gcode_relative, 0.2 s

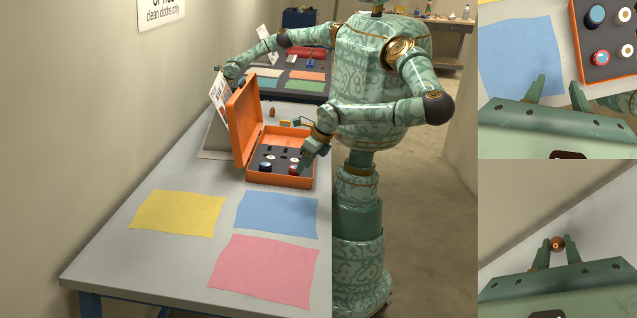R 491 -672 70, 33 -31 -89, -70 -71 -1, 27. L 374 295 125, 23 -25 -94, -73 -68 0, 48. Base. Camera 902 1540 726, -22 -89 -40, -97 22 5

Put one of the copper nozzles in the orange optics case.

T1 G91 G1 X-2.3 Y1.5 Z19.1 A0.1 B0.3 C0.0 S0.0
